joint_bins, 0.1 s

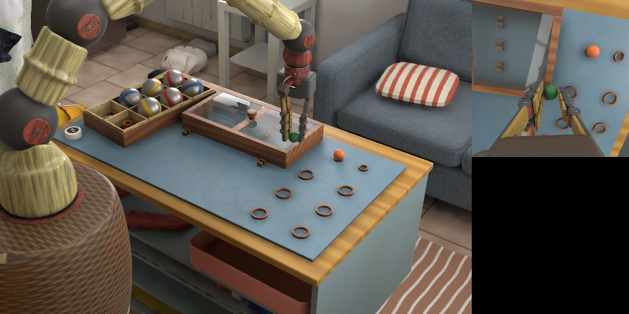R joints 19 37 26 67 0 49 -28, 696 -229 107, 1 0 -100, 16 -99 0, 27. Torso joints 291. Base. Camera -671 -1022 1045, 68 49 -54, 58 -81 0

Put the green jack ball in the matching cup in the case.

122 120 132 137 128 123 144 40 128 128 128 128
